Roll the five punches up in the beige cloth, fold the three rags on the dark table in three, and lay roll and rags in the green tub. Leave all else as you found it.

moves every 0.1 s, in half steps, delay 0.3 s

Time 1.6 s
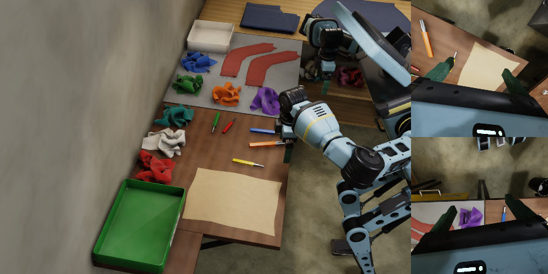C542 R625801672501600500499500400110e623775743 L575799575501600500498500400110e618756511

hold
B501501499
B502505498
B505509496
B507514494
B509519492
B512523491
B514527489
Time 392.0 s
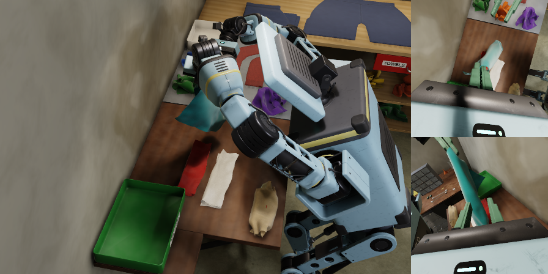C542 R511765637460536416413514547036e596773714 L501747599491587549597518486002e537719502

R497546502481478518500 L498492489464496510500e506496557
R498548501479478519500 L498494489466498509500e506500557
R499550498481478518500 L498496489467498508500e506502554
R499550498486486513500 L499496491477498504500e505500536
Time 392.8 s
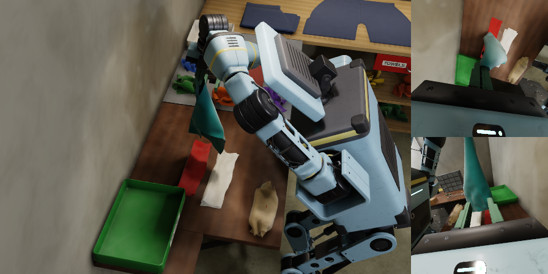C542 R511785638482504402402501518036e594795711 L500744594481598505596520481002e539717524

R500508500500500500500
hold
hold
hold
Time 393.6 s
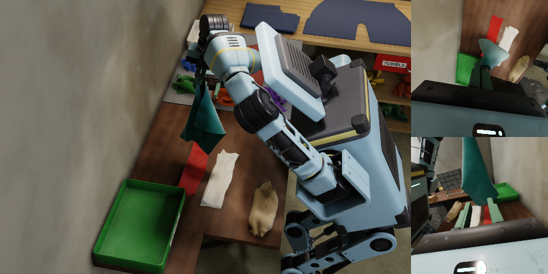C542 R511791637483504401401500517036e594798710 L500744593480598504596521480002e539717524

hold
hold
hold
hold
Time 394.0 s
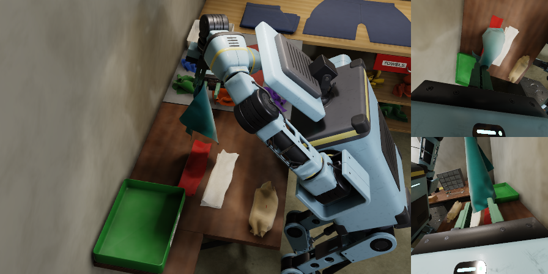C542 R511791637483504401401500517036e594798710 L500744593480598504596521480002e539717524

hold
hold
hold
hold
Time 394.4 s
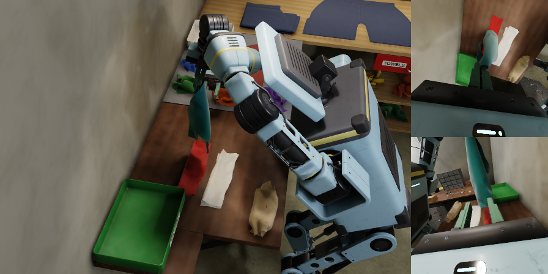C542 R511791637483504401401500517036e594798710 L500744593480598504596521480002e539717524

hold
hold
hold
hold
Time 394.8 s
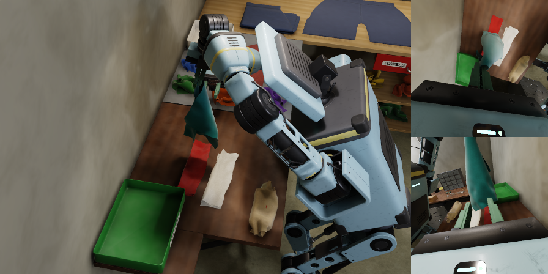C542 R511791637483504401401500517036e594798710 L500744593480598504596521480002e539717524

hold
hold
hold
hold
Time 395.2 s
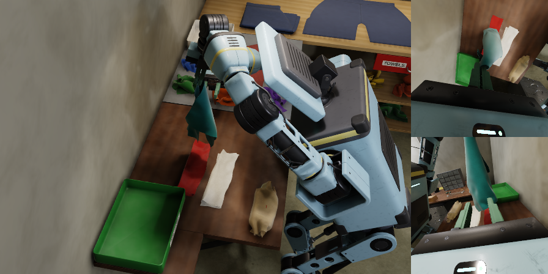C542 R511791637483504401401500517036e594798710 L500744593480598504596521480002e539717524

hold
hold
hold
hold
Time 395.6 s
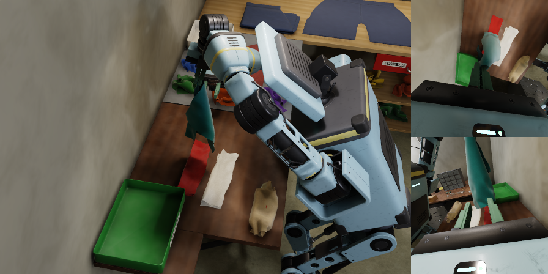C542 R511791637483504401401500517036e594798710 L500744593480598504596521480002e539717524

hold
hold
hold
hold
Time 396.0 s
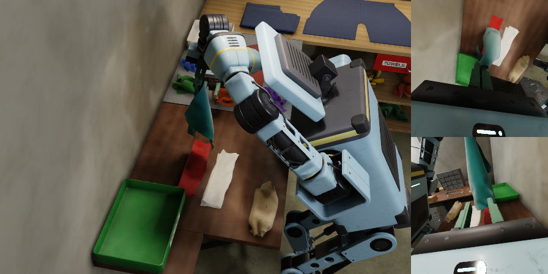C542 R511791637483504401401500517036e594798710 L500744593480598504596521480002e539717524

hold
hold
hold
hold
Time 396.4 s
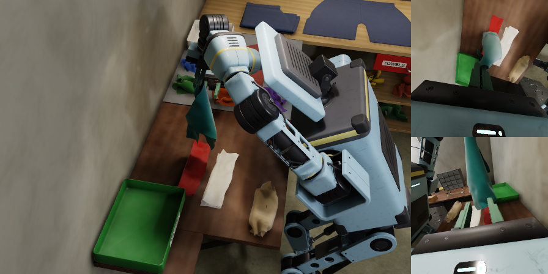C542 R511791637483504401401500517036e594798710 L500744593480598504596521480002e539717524

hold
hold
hold
hold
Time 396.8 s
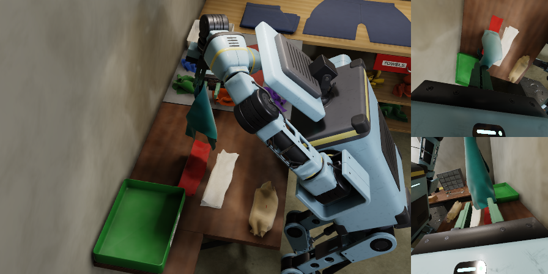C542 R511791637483504401401500517036e594798710 L500744593480598504596521480002e539717524

hold
hold
hold
hold
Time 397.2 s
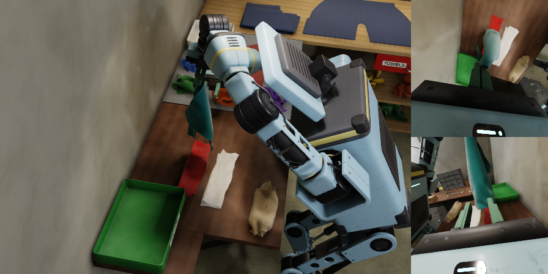C542 R511791637483504401401500517036e594798710 L500744593480598504596521480002e539717524

hold
hold
hold
hold
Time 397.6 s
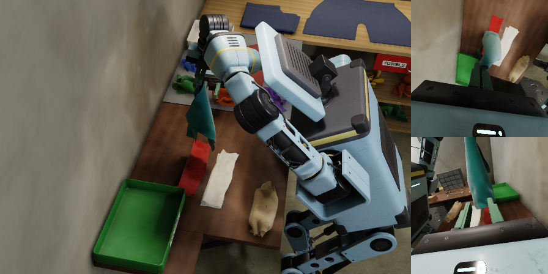C542 R511791637483504401401500517036e594798710 L500744593480598504596521480002e539717524

hold
hold
hold
hold
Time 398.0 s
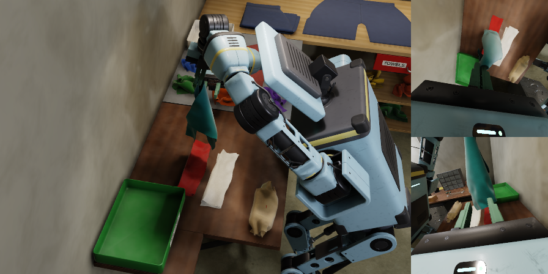C542 R511791637483504401401500517036e594798710 L500744593480598504596521480002e539717524

hold
hold
hold
hold
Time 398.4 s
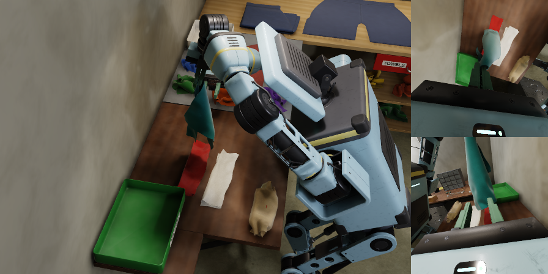C542 R511791637483504401401500517036e594798710 L500744593480598504596521480002e539717524

hold
hold
hold
hold
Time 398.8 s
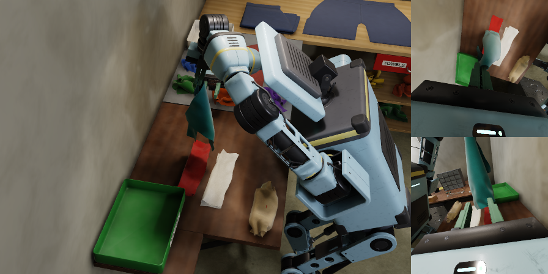C542 R511791637483504401401500517036e594798710 L500744593480598504596521480002e539717524

hold
hold
hold
hold
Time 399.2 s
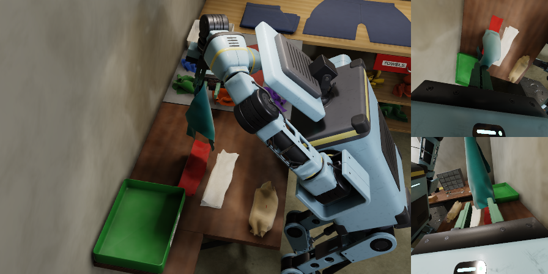C542 R511791637483504401401500517036e594798710 L500744593480598504596521480002e539717524

hold
hold
hold
hold
